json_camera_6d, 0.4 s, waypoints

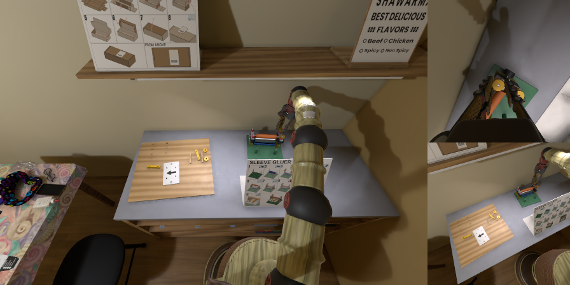R 461 -94 1078, 0 61 79, 48 69 -54, 27. Base. Camera 932, 0 -61 -79
{"arm": {"position": [0.461, -0.094, 1.078], "rotation": [0.876, -0.384, 0.294, 0.483, 0.692, -0.536], "gripper": 0.027}, "base": [0.000, 0.000, 0.000]}

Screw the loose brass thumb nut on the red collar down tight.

{"arm": {"position": [0.461, -0.096, 1.079], "rotation": [0.914, 0.321, -0.249, -0.407, 0.727, -0.553], "gripper": 0.000}, "base": [0.000, 0.000, 0.000]}
